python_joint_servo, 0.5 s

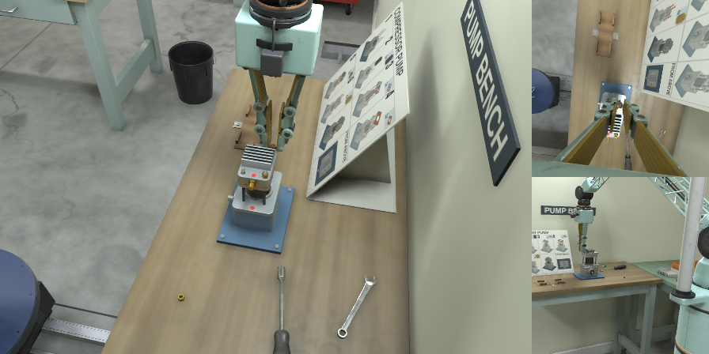R joints -14 50 78 0 52 104, 932 217 187, 0 0 -100, 100 0 0, 15. Torso joints 164. Base. Camera 1027 -374 725, -12 67 -74, 98 20 2
arm.servo_j([-0.236, 0.872, 1.353, -0.003, 0.916, 1.808])
arm.gripper.move(0.015)
torso.move(0.164)
base.move(0.000, 0.000, 0.000)

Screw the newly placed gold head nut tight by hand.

arm.servo_j([-0.238, 0.867, 1.365, -0.004, 0.905, 1.607])
arm.gripper.move(0.009)
